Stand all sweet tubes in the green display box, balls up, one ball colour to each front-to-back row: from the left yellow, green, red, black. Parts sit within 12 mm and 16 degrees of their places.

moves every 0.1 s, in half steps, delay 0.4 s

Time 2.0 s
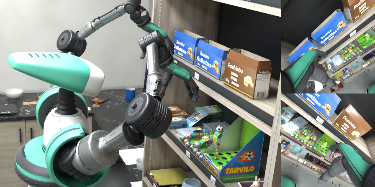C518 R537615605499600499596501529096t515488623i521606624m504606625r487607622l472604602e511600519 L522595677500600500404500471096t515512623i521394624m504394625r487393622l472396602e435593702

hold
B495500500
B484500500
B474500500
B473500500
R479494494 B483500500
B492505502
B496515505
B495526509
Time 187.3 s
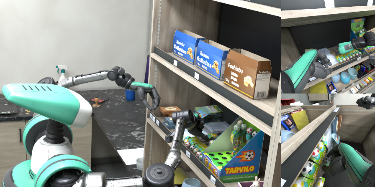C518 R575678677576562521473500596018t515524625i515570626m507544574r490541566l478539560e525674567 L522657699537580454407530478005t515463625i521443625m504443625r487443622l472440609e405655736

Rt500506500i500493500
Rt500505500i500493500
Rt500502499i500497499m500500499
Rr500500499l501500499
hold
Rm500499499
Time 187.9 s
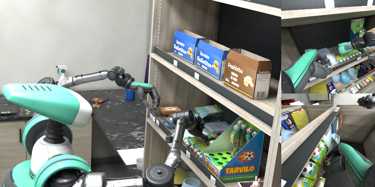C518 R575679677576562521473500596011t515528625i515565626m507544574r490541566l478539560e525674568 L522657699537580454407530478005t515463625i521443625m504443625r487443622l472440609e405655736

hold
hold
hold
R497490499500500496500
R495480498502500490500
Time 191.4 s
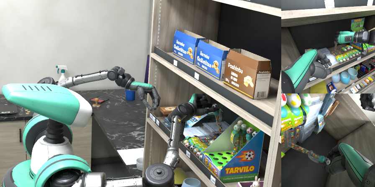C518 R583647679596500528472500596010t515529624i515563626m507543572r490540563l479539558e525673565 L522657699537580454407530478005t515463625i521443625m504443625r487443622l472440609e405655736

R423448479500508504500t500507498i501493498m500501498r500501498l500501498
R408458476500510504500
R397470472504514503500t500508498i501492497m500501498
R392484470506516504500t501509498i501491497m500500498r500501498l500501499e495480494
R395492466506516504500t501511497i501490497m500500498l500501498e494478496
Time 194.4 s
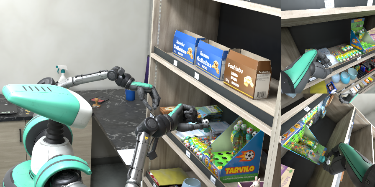C518 R561632596600503503498493600010t516529624i516563626m507544565r490542558l478541553e493676503 L522657699537580454407530478005t515463625i521443625m504443625r487443622l472440609e405656736

hold
hold
R497506504500500491500t499505499i500495499m500500502r500500501l500500501
R496512506502502481500
R507514510501502475500r500499502
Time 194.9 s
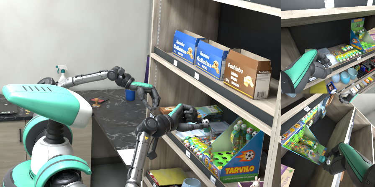C518 R561632596600503503498493600010t516529624i516563626m507544565r490542558l478541553e493676503 L522657699537580454407530478005t515463625i521443625m504443625r487443622l472440609e405656736

R520512515500500478500m499500501l501499501
R542510518500500487500t501505499
R559506520
R570502521499500498500
R570502520
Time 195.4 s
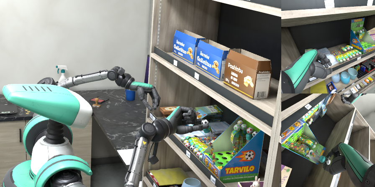C518 R561634597600492502498492600010t514529624i515563626m507544566r490542559l478541554e491677501 L522657699537580454407530478005t515463625i521443625m504443625r487443622l472440609e405656736

R559500516
R544500512
R524500508t500506499i501494498
Rt500505499i501495498m500500501
R500498500
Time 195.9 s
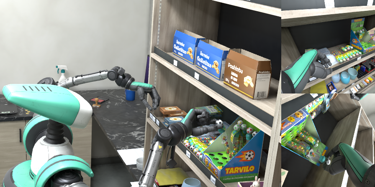C518 R575635602599487502497493600010t515529624i515563626m506544567r490541560l479540554e499679507 L523657699537580454407530478005t515463625i521443625m504443625r487443622l472440609e405656736

hold
hold
hold
hold
hold
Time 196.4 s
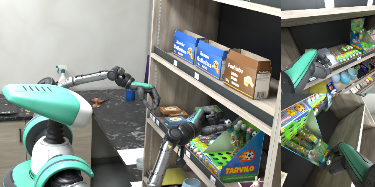C518 R581635604599486502497493600010t515529624i515563625m506544568r490541560l479540554e503679510 L522657699537580454407530478005t515463625i521443625m504443625r487443622l472440609e405656736

hold
hold
hold
R499502503
R496504506
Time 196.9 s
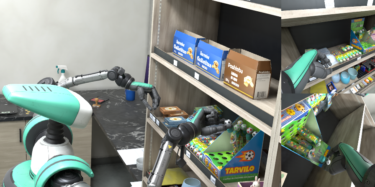C518 R581635604599486502497493600010t515529624i516563625m506544568r490541560l479540554e503679510 L522657699537580454407530478005t515463625i521443625m504443625r487443622l472440609e405656736

R497508508
R498508505
R501510502
R500512500
R499514498
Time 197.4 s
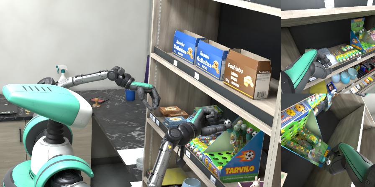C518 R581635604599486502497493600010t515529624i516563625m506544568r490541560l479540554e503679510 L522657699537580454407530478005t515463625i521443625m504443625r487443622l472440609e405656736

R499514498
R499512498
R498514501
hold
hold
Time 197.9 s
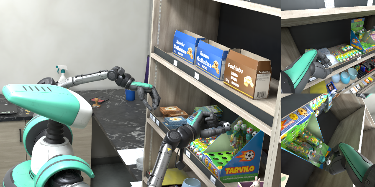C518 R581638605599486502497493600010t515529624i516563625m506544568r490541560l479540554e502680510 L522657699537580454407530478005t515463625i521443625m504443625r487443622l472440609e405656736

hold
hold
hold
hold
R502500499499500503500
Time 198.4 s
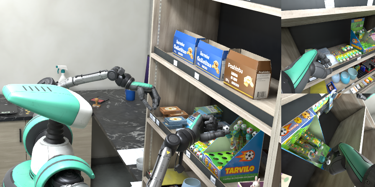C518 R581641605599486502497493600010t515529624i516563625m506544568r490541560l479540554e502681509 L522657699537580454407530478005t515463625i521443625m504443625r487443622l472440609e405656736

R513496500498498510500t501505499i500496500e504484503
R525490501495496518500e512478512
R537484502495494527500
R546488502494492534500
R546492504493490537500
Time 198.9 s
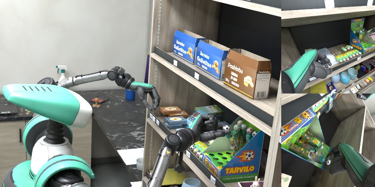C518 R581641605599487502497493600010t515529624i516563625m506544568r490541560l479540554e502681509 L522657699537580454407530478005t515463625i521443625m504443625r487443622l472440609e405656736

R543504506492490535500
R535518508493492528500
R528528507495496522500t501505499i501494498
R518526505496498515500i501495498
R511518504498500510500t500503499i500496499
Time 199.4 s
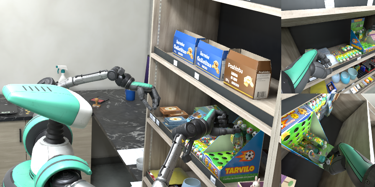C518 R590640605599510507493497600010t515529624i515564626m506544568r490541560l479540554e507675516 L522657699537580454407530478005t515463625i521443625m504443625r487443622l472440609e405656736

R504508500t500501500i500499500
Rt500499500i500501501
Rt500499500i500502500
R500498500t500498500i500502500
Rt500497500i499503500
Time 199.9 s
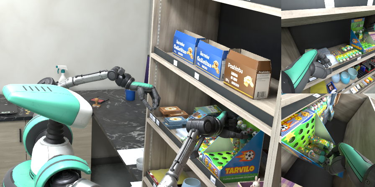C518 R597646607595528510489499599010t516529624i515563626m506544568r490541560l479540554e512673521 L522657699537580454407530478005t515463625i521443625m504443625r487443622l472440609e405656736

Rt500496500i499504500
Rt500498500m500500502r500500502l500500502
Rt500501500i500501499m500499504
Rr500501503
Rt500501500m500499503r500500502l500500502
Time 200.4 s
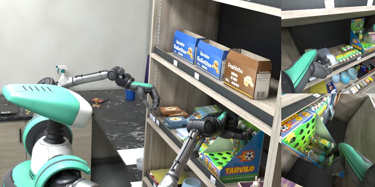C518 R597646607595529510490499599014t515526625i515566626m506544568r490541560l479540554e512673521 L522657699537580454407530478005t515463625i521443625m504443625r487443622l472440609e405656736

R500496500m500500502r500500502
R500494500i500499500m500500502r500500502l500500502
Rr500500502
hold
Rr500499501l501500501
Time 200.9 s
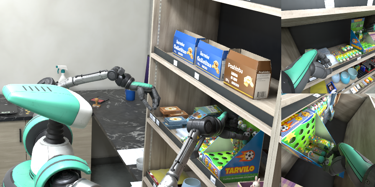C518 R597646607595529510490499599015t515526625i515569625m506543572r490541563l478540557e512673521 L522657699537580454407530478005t515463625i521443625m504443625r487443622l472440609e405656736

hold
hold
Rl500499501
hold
R497498499
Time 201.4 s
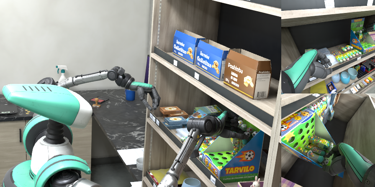C518 R597645607595529510490499599015t515526625i515568625m506543573r490541566l478540559e512673522 L522657699537580454407530478005t515463625i521443625m504443625r487443622l472440609e405656736

R490496498
R479490499
R466484499500498500500
R454478502498496501500t500498500i500502500m500501501
R445472515498490501500
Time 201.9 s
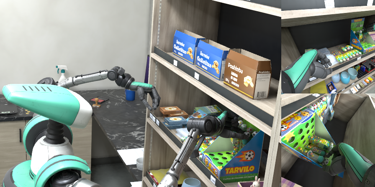C518 R597645607595529510490499599015t515526625i515568625m506543573r490540566l479539560e512673522 L522657699537580454407530478005t515463625i521443625m504443625r487443622l472440609e405656736

R441468535499484503500
R441478562497484508500e514480524
R444494582497488512500e520474537
R445504598495490513500e526474550
R446512600496492515500e528476558
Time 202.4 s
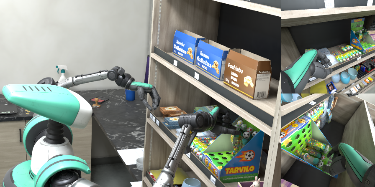C518 R588641608595529513487500599017t515524625i515570625m506544574r490540566l479539560e510672520 L522657699537580454407530478005t515463625i521443625m504443625r487443622l472440609e405656736

R449512600496492515500e525472561
R458520596496492515500
R482538587495494518500
R508556581495498518500
R529574575496500520500
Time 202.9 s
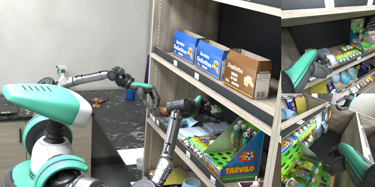C518 R573640628590538522476501597018t515524625i515570625m506544574r490540566l479539560e516666530 L522657699537580454407530478005t515463625i521443625m504443625r487443622l472440609e405655736

R537576567495500518500
R539574552495500518500
R534562537496500515500
R525548519497500512500
R517532507498500510500
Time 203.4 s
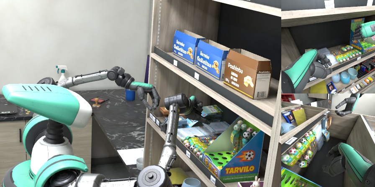C518 R570651651582553523473501596018t515524625i515570625m506544574r490540566l479539560e521664546 L522656699537580454407530478005t515463625i521443625m504443625r487443622l472440609e405655736

R509516500
hold
hold
R500500500500502500500
R503504505501510497500
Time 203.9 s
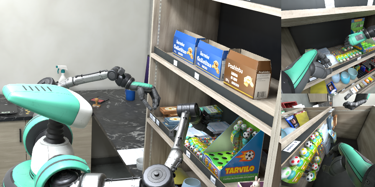C518 R577667659574564521473501596018t515524625i515570625m506544574r490540566l479539560e524669555 L522657699537580454407530478005t515463625i521443625m504443625r487443622l472440609e405655736

R508512512501518497500e499488507
R508518516501526497500
R509520518500530496500
R508522516500528496500
R508522512503522496500
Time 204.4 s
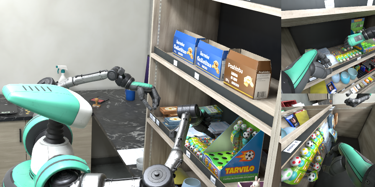C518 R578668660575564518477500597018t515524625i515570625m506544574r490540566l479539560e524669555 L522657699537580454407530478005t515463625i521443625m504443625r487443622l472440609e405655736

R507520505501512497500
R504516503
R498510505500490500500
R493504512500476500500
R490500516500470500500
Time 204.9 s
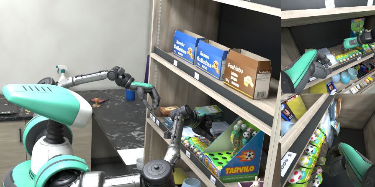C518 R580674663579562501499500600018t515524625i515570625m506544574r490540566l479539560e524667560 L522657699537580454407530478005t515463625i521443625m504443625r487443622l472440609e405656736

R491500513500472500500
R495504504500482500500
R503508496
R505512493
R506514495
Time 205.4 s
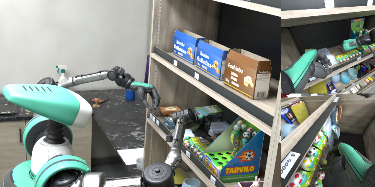C518 R579675666578562513484500599018t515524625i515570625m506544574r490540566l479539560e525669560 L522657699537580454407530478005t515463625i521443625m504443625r487443622l472440609e405656736

hold
hold
hold
Rt500506500i500495500
hold
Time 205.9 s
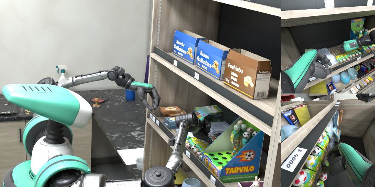C518 R580678665577562517479500598018t515524625i515570625m506544574r490540566l479539560e525672558 L522657699537580454407530478005t515463625i521443625m504443625r487443622l472440609e405656736

Rt500501500i500495500
R500500500i500495500
Ri500495500
Ri500494500
Ri501494500
